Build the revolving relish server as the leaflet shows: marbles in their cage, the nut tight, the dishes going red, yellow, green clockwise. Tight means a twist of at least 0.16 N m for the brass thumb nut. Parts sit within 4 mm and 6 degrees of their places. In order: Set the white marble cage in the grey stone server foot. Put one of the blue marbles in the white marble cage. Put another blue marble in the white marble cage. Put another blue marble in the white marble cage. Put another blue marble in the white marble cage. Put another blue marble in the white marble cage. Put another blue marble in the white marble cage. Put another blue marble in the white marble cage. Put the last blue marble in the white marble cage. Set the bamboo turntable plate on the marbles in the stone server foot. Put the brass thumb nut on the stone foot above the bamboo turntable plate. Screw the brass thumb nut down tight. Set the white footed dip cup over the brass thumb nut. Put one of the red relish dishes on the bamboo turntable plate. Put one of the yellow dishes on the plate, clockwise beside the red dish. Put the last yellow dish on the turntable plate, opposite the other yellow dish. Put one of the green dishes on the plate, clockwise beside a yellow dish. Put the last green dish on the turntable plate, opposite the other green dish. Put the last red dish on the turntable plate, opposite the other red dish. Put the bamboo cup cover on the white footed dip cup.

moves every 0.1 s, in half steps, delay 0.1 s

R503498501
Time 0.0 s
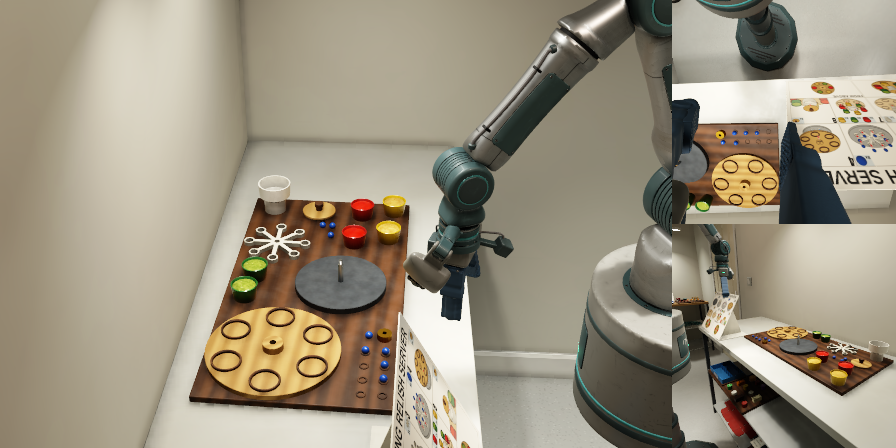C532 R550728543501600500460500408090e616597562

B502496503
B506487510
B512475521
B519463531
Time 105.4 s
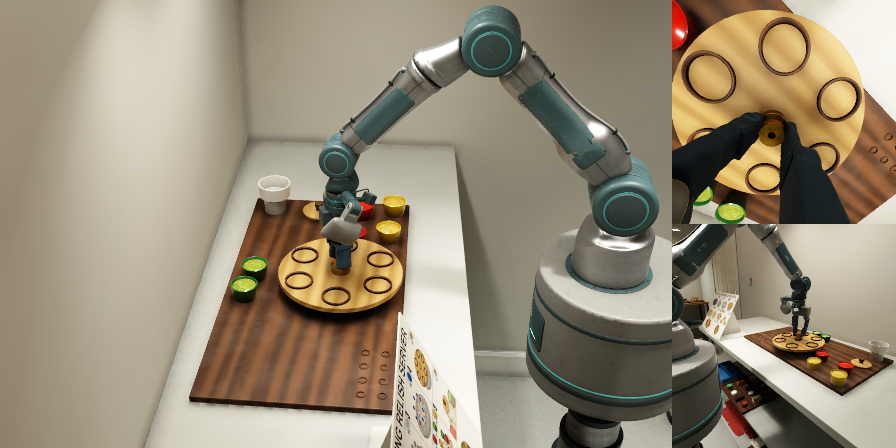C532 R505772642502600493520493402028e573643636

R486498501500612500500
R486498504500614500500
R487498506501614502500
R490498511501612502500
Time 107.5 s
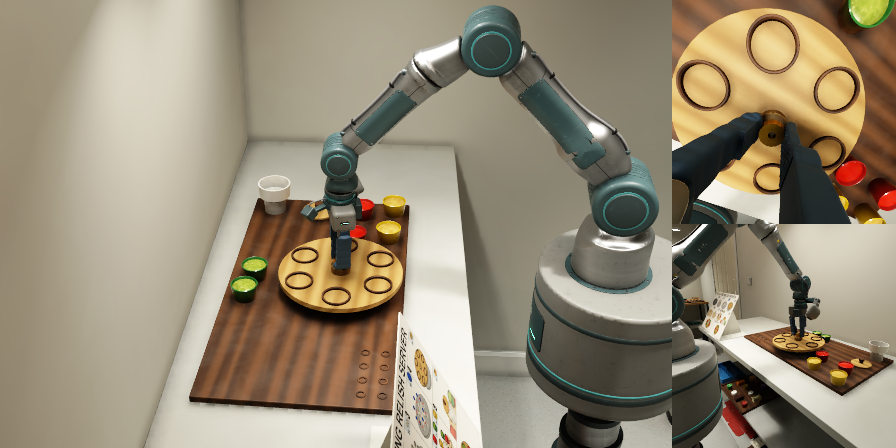C532 R504772650499600505483495598028e573643636

hold
R502496498500496500500
R498496500500474500500
R494496499500446500500
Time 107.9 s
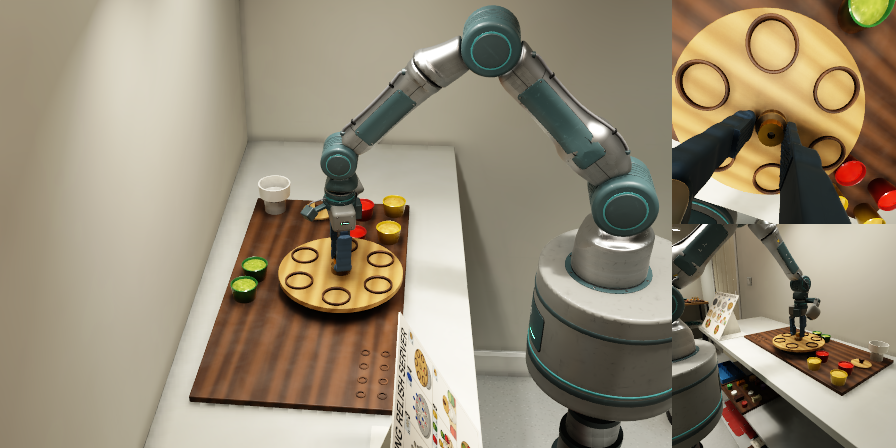C532 R504772650499600505482495598037e573643636

R488498497500416500500
R487498494500398500500
R488498489500388500500
R491496485499386502500
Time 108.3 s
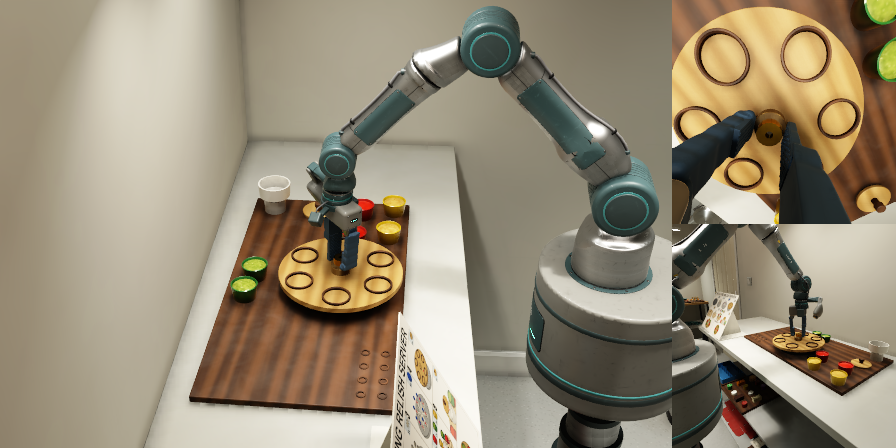C532 R501772649497600504435495576037e573644636

R496496483498386501500
R500496482498388501500
R501498481501388502500
R505498482500386502500
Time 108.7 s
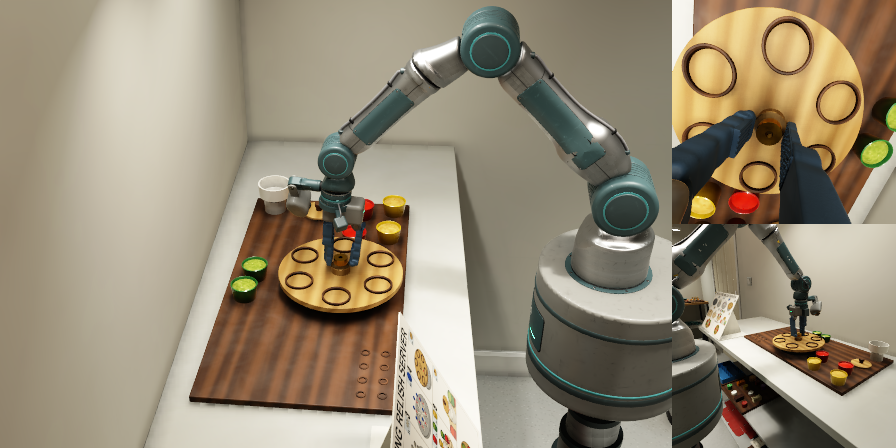C532 R500772646495600499400495505037e573643636

R510498483500386500500
R513498485498386499500
R515498486498386499500
R518498489500388500500
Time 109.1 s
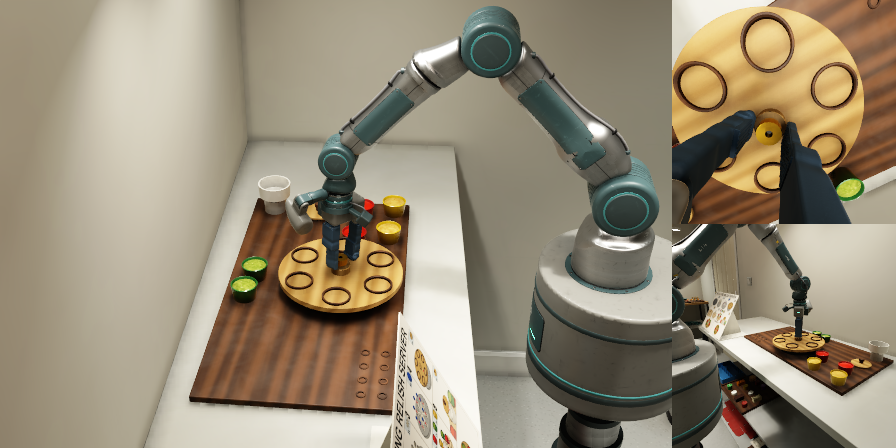C532 R501772643496600495427494431037e573643635

R520496493500388500500
R521496497498386501500
R519498502498386500500
R518498505500388500500
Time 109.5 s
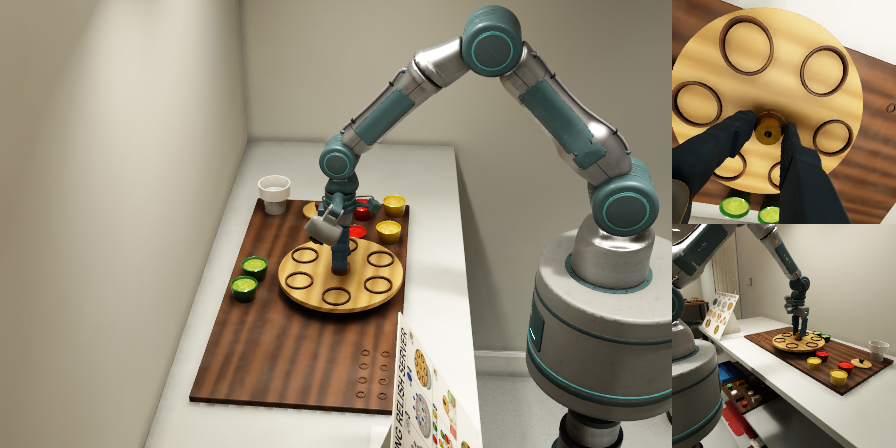C532 R504772641500600493499493400037e573643635

R517498507500388498500
R518498509501386498500
R513498513500386500500
R512498517500386500500
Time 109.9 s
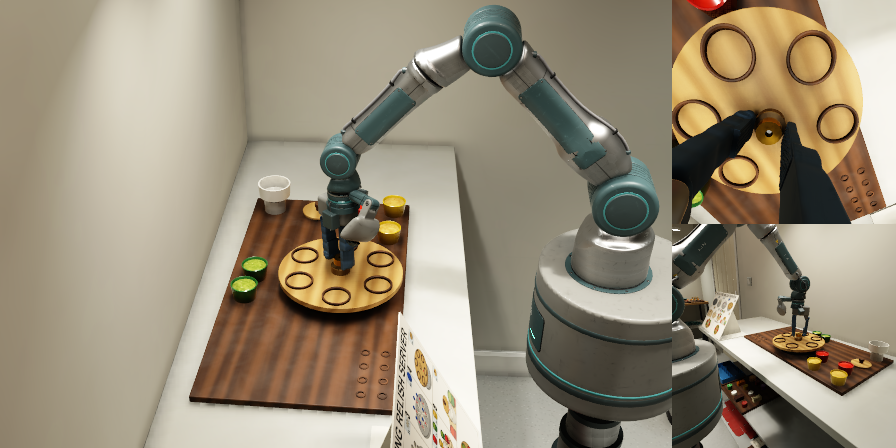C532 R508772643505600495572493431037e573643635

R507498517500388500500
R505498517500388500500
R499496518500388500500
R498496518500386500500
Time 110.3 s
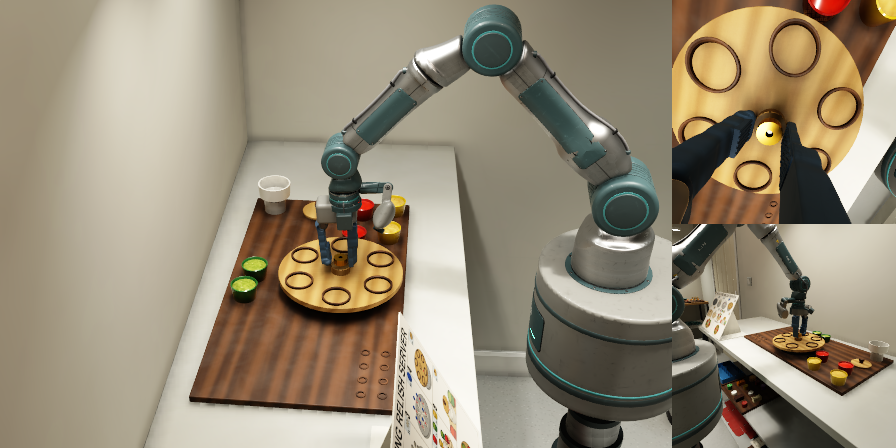C532 R509772646506600499600494504037e574643636

R493498515500386500500
R492498514502390501500
R490498510502406501500
R493498504501426501500
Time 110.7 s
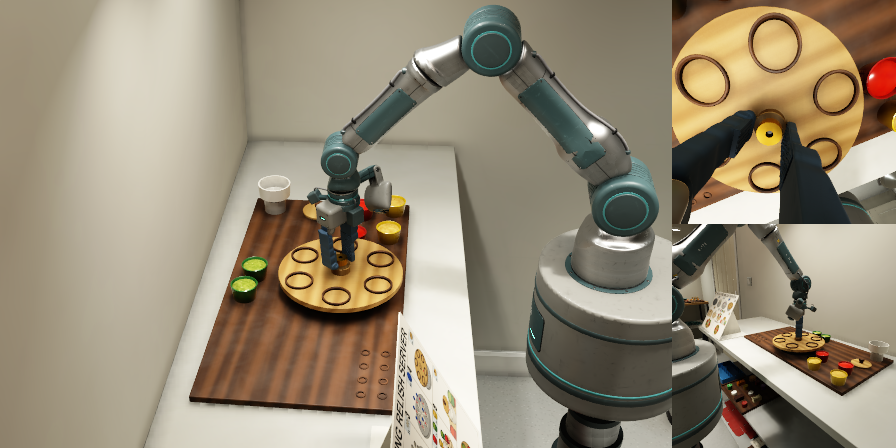C532 R507772650505600503566494575037e573643636

R496498501500458500500
R498498496500484500500
hold
hold
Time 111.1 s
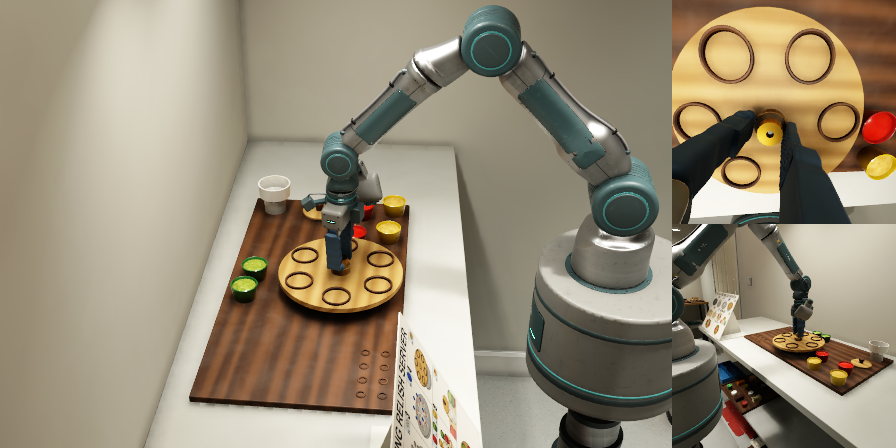C532 R506772650503600505537495593037e573643636

hold
R502496499500500500463
hold
hold
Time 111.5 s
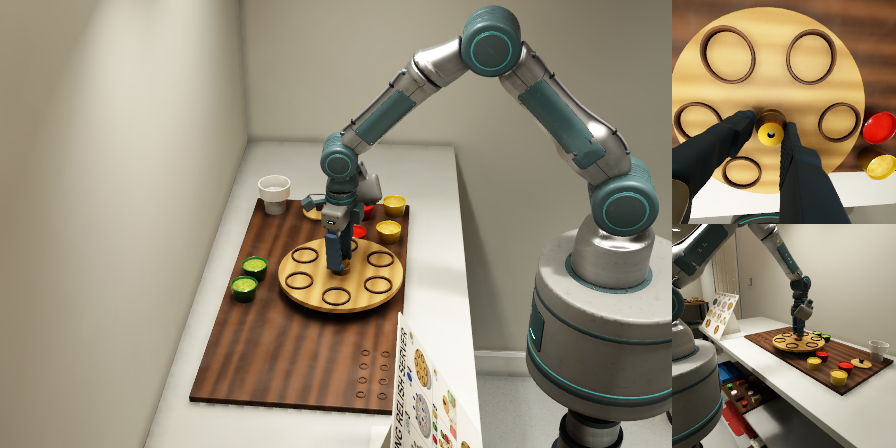C532 R506772650503600505537495593036e573643636

hold
hold
hold
R504498498500516500500
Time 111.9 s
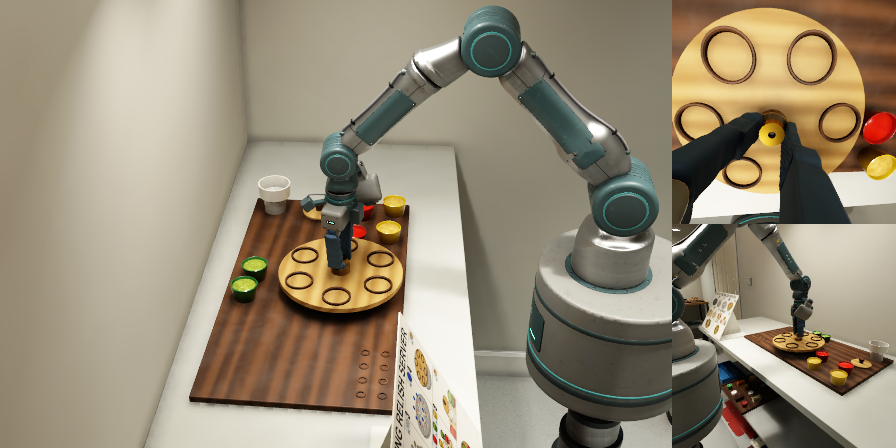C532 R506772650503600505537494593028e573643636

R507498497500540500500
R510498493500570500500
R511498491500594500500
R511498488500608500500
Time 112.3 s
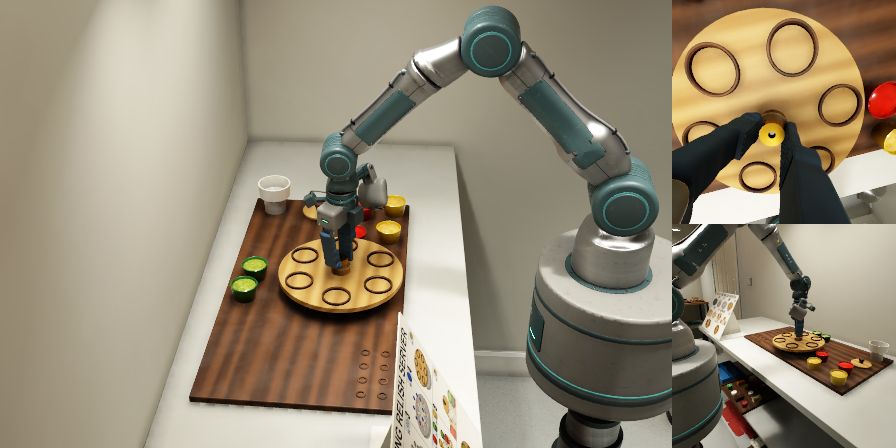C532 R507772649505600504567494574028e573643635

R509498487500612500500
R506498485500614500500
R503498484500612500500
R500498484500612500500
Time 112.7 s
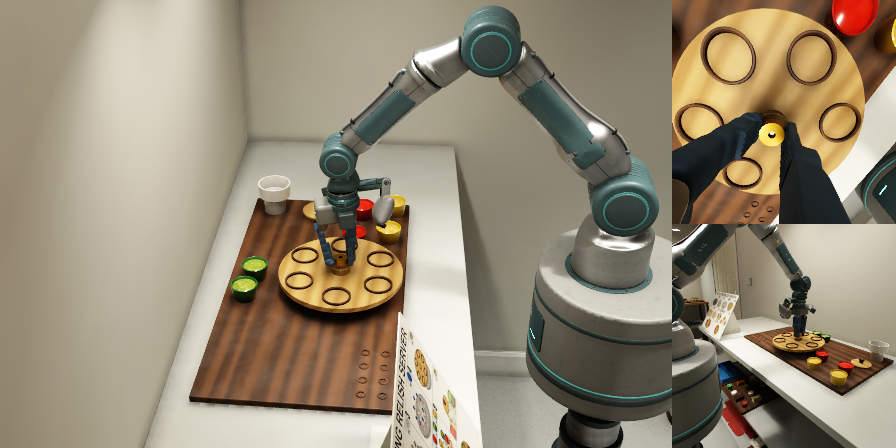C532 R508772646507600499600493504028e573643636

R499498484500612500500
R495498485500614500500
R493498488500614500500
R491498489500614500500
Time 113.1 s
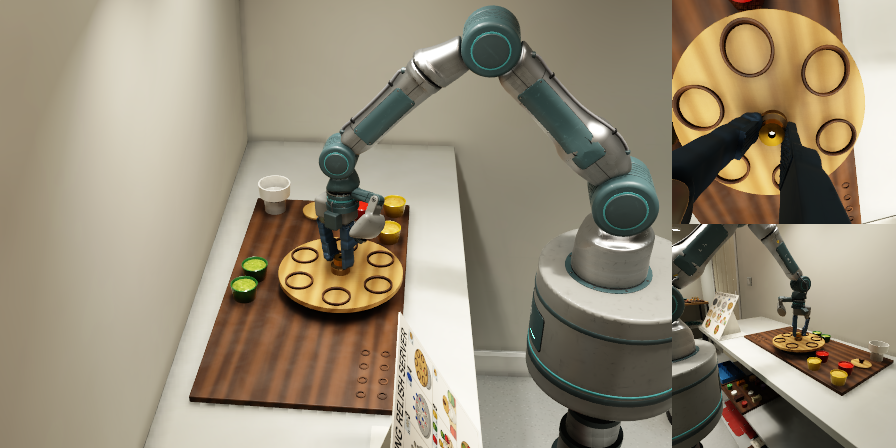C532 R507772644505600495572493431028e573643636

R489498491500612500500
R487498495499612502500
R486498498499612502500
R488498501500614500500
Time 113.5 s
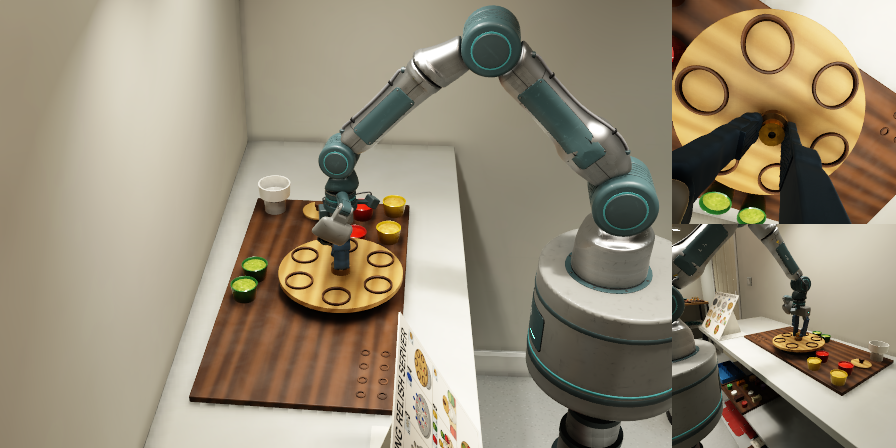C532 R504772642501600493500493400028e573643636

R488498504500614500500
R489498506500614500500
R491498508501612502500
R494498511501612501500
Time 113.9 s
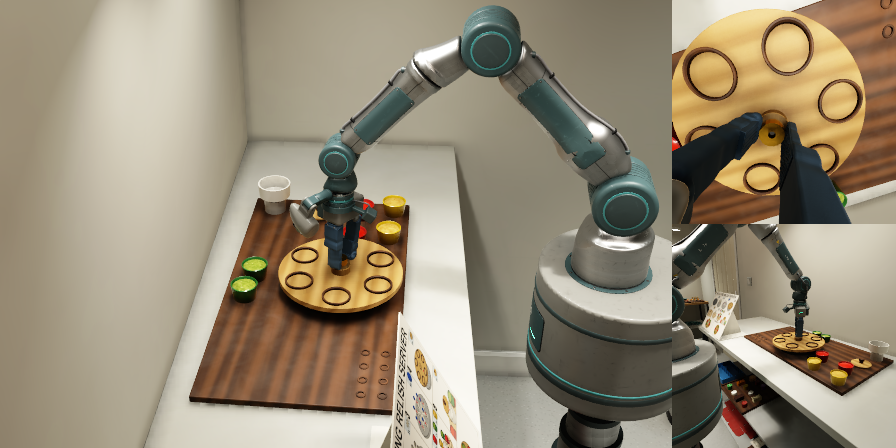C532 R502772643497600494428494431028e573643636

R496498512502614501500
R499498513500614500500
R501498515500614500500
R504498514500614500500
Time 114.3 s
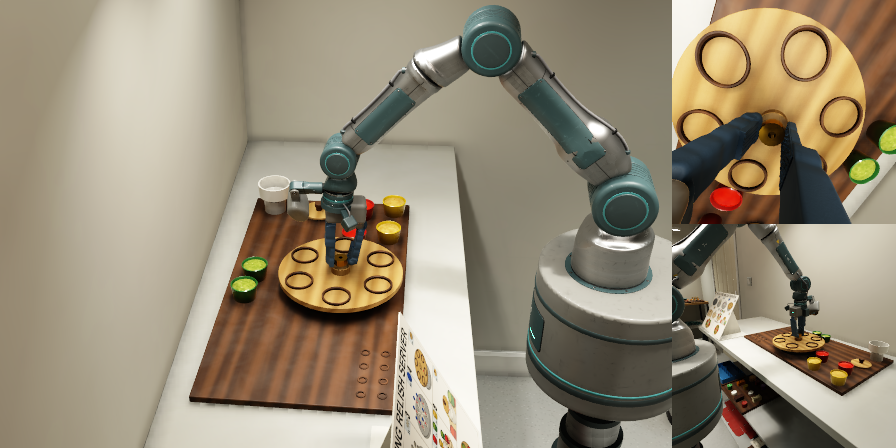C532 R501772646494600499400495505028e573643636

R508498513502614500500
R511498511502612499500
R513498508500612500500
R513498507500604500500
